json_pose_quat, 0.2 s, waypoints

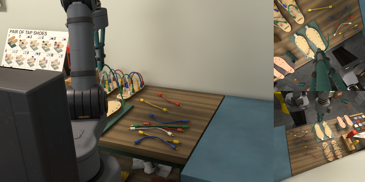R 517 198 227, 0 -1 -100, 17 -98 1, 14. Base. Camera -456 -454 598, 82 42 -39, 44 -90 -6
{"arm": {"position": [0.517, 0.198, 0.227], "rotation": [0.007, 0.996, 0.086, 0.002], "gripper": 0.014}, "base": [0.000, 0.000, 0.000]}

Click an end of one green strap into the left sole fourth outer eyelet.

{"arm": {"position": [0.518, 0.198, 0.226], "rotation": [0.009, 0.996, 0.087, 0.002], "gripper": 0.000}, "base": [0.000, 0.020, 0.002]}
